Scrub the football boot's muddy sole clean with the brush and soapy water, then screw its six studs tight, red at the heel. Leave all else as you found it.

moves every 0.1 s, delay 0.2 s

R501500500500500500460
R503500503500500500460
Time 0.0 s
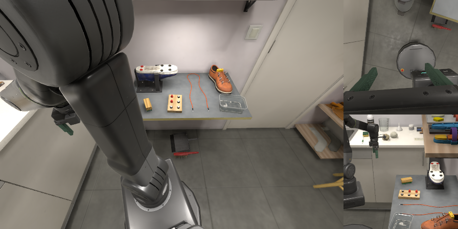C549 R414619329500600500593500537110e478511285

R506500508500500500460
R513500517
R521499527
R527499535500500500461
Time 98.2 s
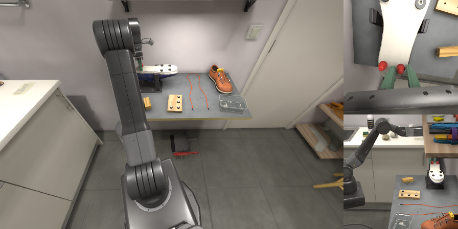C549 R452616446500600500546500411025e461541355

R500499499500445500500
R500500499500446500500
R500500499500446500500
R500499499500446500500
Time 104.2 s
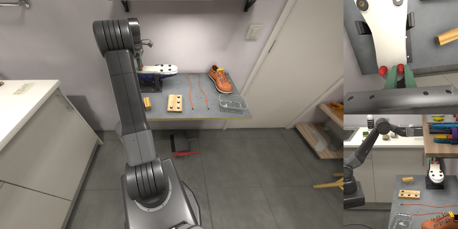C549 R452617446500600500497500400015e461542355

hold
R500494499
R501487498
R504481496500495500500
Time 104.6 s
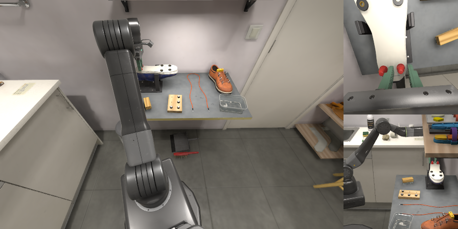C549 R452616446500600500497500400031e461541355

R508480492501489500500
R516486484500485500500
R525493476500484500500
R531497472500483500500
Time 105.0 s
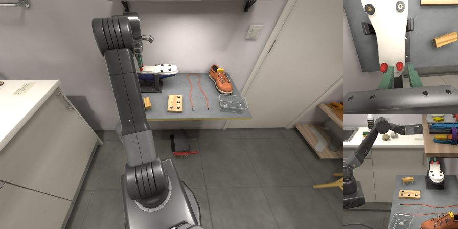C549 R454609444500600501508500400031e463537351

R532498470500482500500
R531500470500482500500
R531500471500482500500
R532499471500482500500
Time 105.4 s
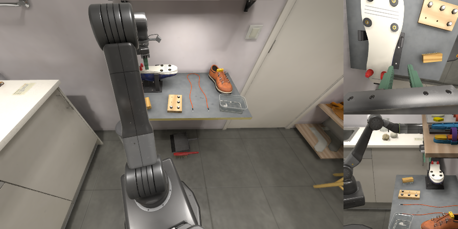C549 R467608432500600500533500406031e470528340

R532499470500483500500
R531499470500483499500
R531500471499482499500
R530502472499482500500
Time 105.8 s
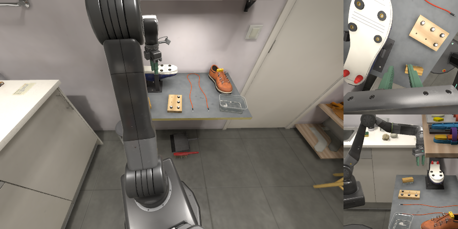C549 R481609420500600501557501418031e476522330

R529503473500482500500
R526504475500482500500
R525507476500482499500
R524510478500483499500
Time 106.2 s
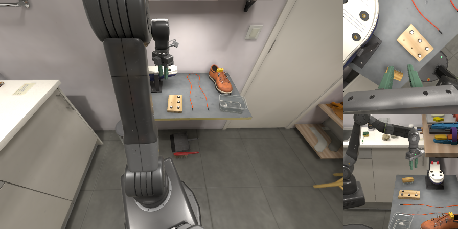C549 R493610408500600501577501436031e481518322

R522512479500483500500
R519515481500482500500
R518517483500482500500
R516520485499482499500
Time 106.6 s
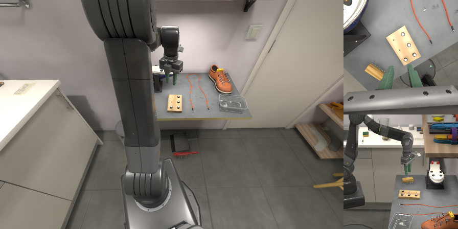C549 R503615400499600501591501458031e484517318

R513523486500482499500
R511527488500482500500
R509529491500482500500
R506533494500483500500
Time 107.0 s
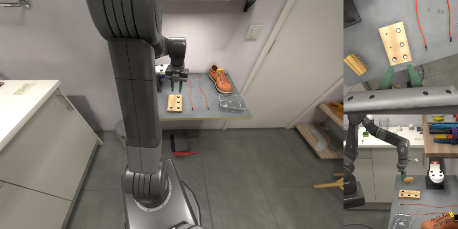C549 R510624394500600500599500484031e486517319

R503534496500484500500
R501528497500487500500
R500519499500491499500
R500509499
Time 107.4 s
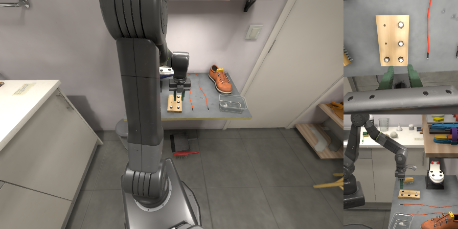C549 R512638392499600500600501509031e487520326

R499503499500499500500
hold
hold
R500505499
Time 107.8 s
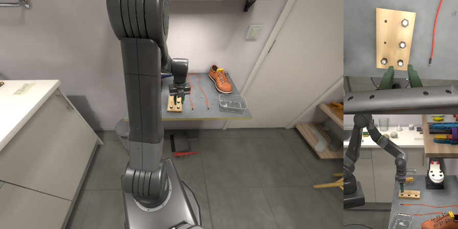C549 R512642391500600500599500515031e488521328

R500511499
R499514500500499500500
R499514500
R499513499
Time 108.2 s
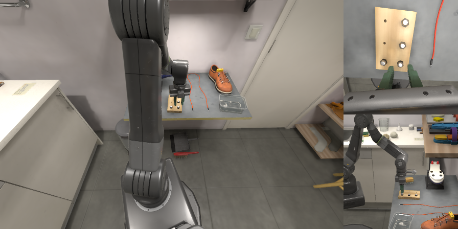C549 R513645392500600500599500515031e488522331

R500510499
R500505499
hold
hold
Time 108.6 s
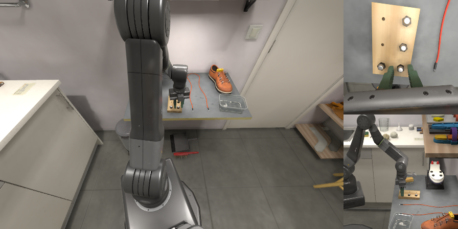C549 R512651392500600500599500516031e488524334

R499499499501500500469
hold
hold
hold
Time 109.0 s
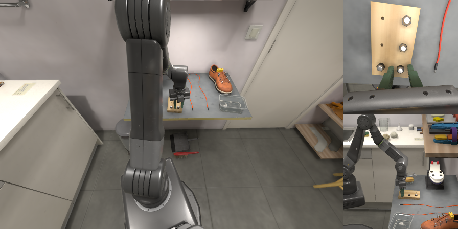C549 R512651391500600500599500516031e488524334

hold
hold
hold
hold
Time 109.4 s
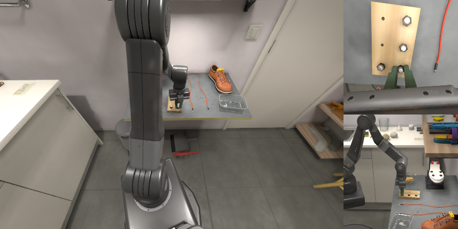C549 R512651391500600500599500516015e488524334

R500492499
R500484499
R500474499500495500500
R499467500500490500500
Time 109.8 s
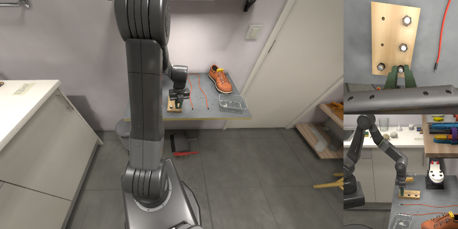C549 R512649392500600500599500516015e488523331

R498462503500485500500
R497461505500482500500
R496462508500481500500
R495465512500481500500
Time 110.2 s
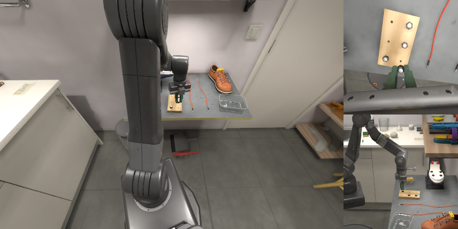C549 R512635393499600501595500532015e487519323

R493469515500481499500
R492473518500481499500
R491476521500482500500
R490479524500482501500
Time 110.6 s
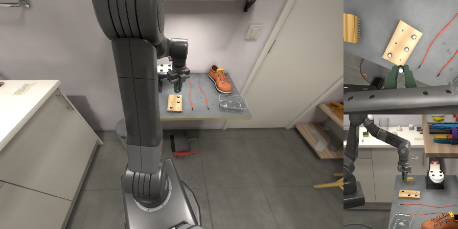C549 R510620398500600500582500558015e485518321

R489483527500481500500
R487485529500481500500
R486488532500481500500
R486490534500481500500
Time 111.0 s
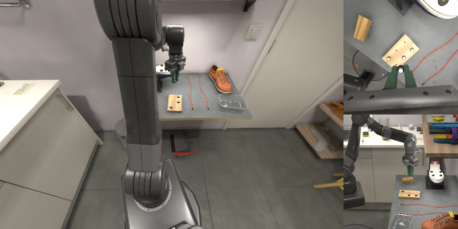C549 R505612409500600500562500578015e484520327

R484494537500482500500
R483496539501482500500
R483498541501481500500
R483498542501481500500
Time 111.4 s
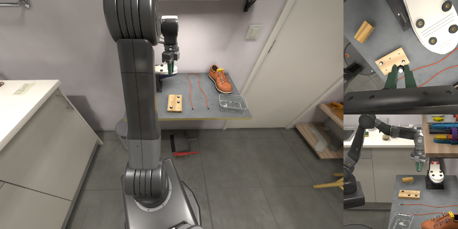C549 R499608425500600499538501592015e482527339

R483499543500481500500
R482499543500481500500
R482500541501482501500
R484499538501484501500
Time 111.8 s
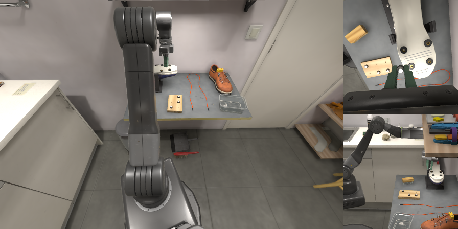C549 R492608444500600499510501599015e478539355

R488499529501487500500
R492499518501492500500
R496498507501496500500
hold
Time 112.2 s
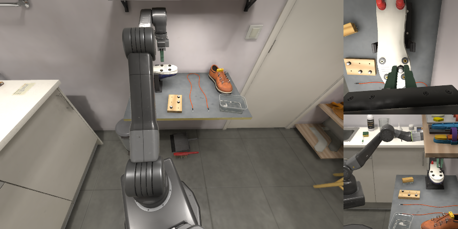C549 R486608458500600499488501599015e476552367

R500499499500500500500
hold
hold
R500504498
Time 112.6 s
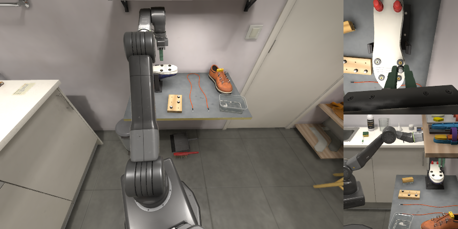C549 R485608460500600500486500599015e476553368

R500509498
R500513498
R500515497
R500511498
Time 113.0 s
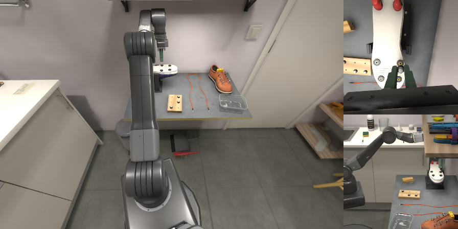C549 R485611460500600500487500599015e476552367

R500506498
R500504498
R500503499500503500500
R500501499500521500500
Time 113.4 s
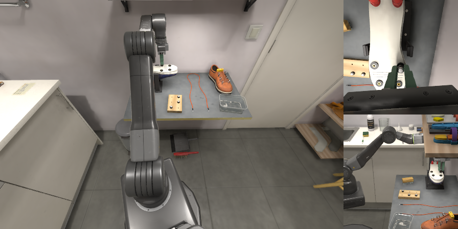C549 R485615459500600500487500599015e476552367

R500500499500540500500
R500500499500550500500
R500500499500551500500
R500500499500551500500
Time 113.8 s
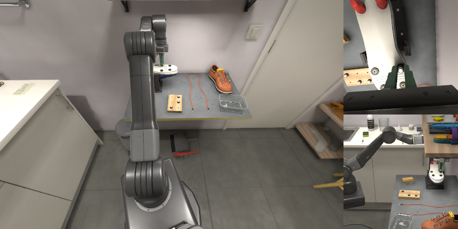C549 R486616459500600500526501597015e476552367

R500500499500551500500
R500500499500551500500
R500500499500551500500
R500500499500552500500
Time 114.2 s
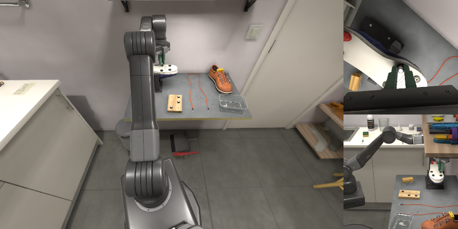C549 R486616459499600500585500552015e476552367

R500500499500552500500
R500500499500551500500
R500500499500551500500
R500500499500551500500
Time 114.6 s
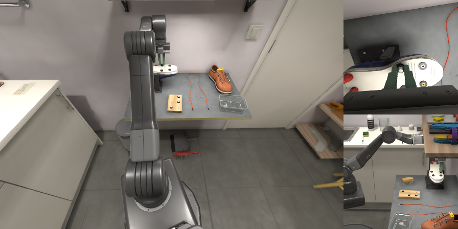C549 R485616459500600500598500479015e476552367

R500500499500551500500
R501500499500551500500
R501500499500552500500
R501500499500552500500
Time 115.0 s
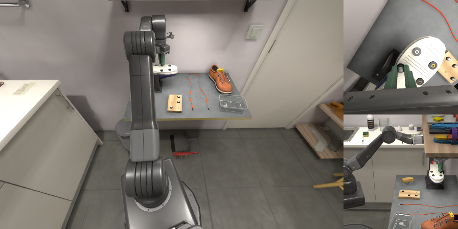C549 R485616459500600500556500417015e476552367

R500500499500551500500
R500500499500551500500
R500500499500551500500
R500500499500551500500
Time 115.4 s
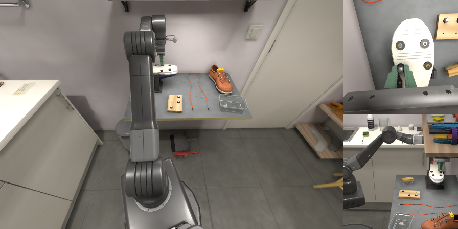C549 R486616459500600500483500401015e476552367

R500500499500548500500
R500500499500530500500
R500500498500511500500
hold
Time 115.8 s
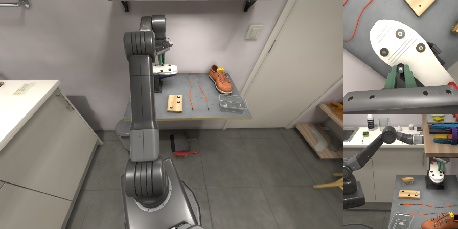C549 R485616459500600500423500436015e476552367

hold
R500499499500500500500
hold
hold
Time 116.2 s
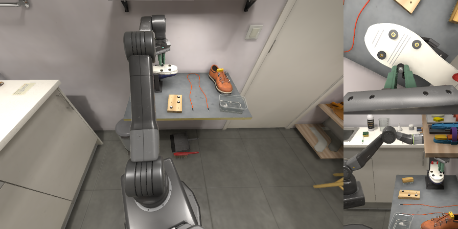C549 R485616459500600500421500439015e476552367

hold
R500499499500500500510
hold
hold
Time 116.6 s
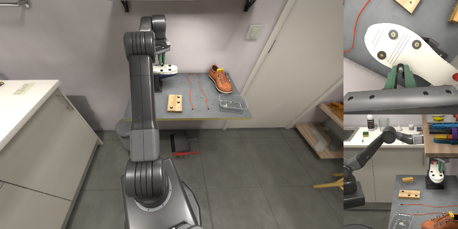C549 R485616459500600500421500439015e476552367

hold
hold
R499499498
R499499498500498500500
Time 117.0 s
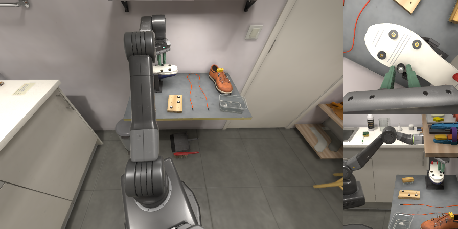C549 R486616460500600500421500439025e476552367

R499499498500481500500
R500500499500460500500
R500499499500449500500
R500499499500446500500
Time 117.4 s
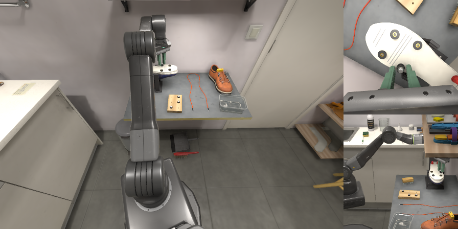C549 R485616459500600500434500425025e475552367

R500499498500446500500
R499499498500446500500
R499499499500446500500
R499499499500446500500
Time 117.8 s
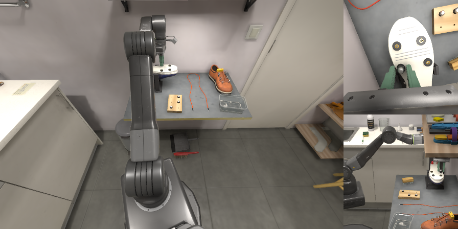C549 R486616459500600500507500400025e476552367

R500499499500446500500
R500499499500446500500
R500499499500446500500
R499499498500445500500
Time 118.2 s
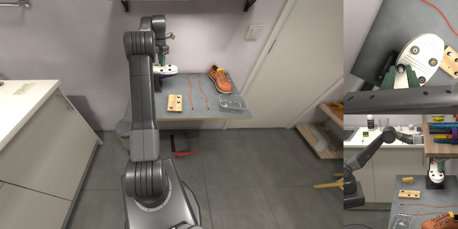C549 R486616459500600500577500436025e476552367

R499499498500445500500
R500499499500446500500
R500500499500446500500
R500499499500446500500
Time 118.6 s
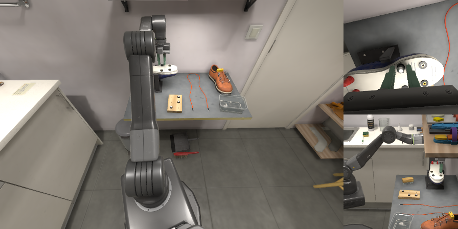C549 R485616459500600500599500512025e476552367

R499499498500446500500
R499499498500446500500
R499499499500446500500
R500499499500446500500
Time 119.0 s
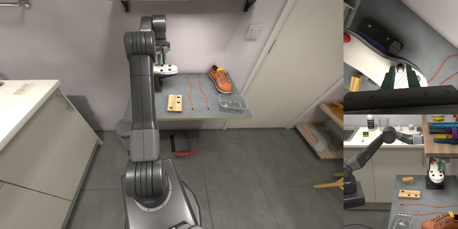C549 R486616459500600500561500579025e476552367

R500499499500446500500
R500499498501446500500
R500499498501445500500
R500498498500445500500
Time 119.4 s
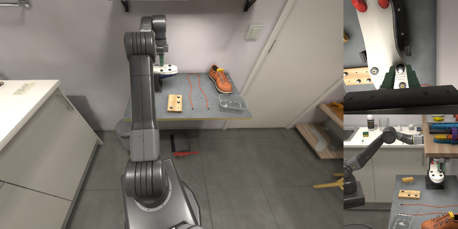C549 R486616459500600499485501599025e476552367

R499499499500446500500
R499500499500448500500
R499499499500464500500
R500499499500485500500
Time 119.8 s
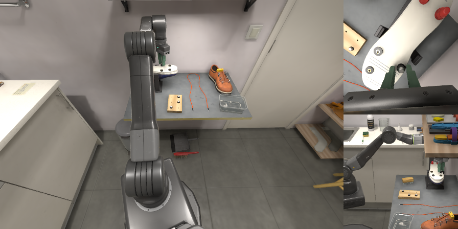C549 R485616459500600500418500558025e476552367

hold
R500499498501500500475
hold
hold
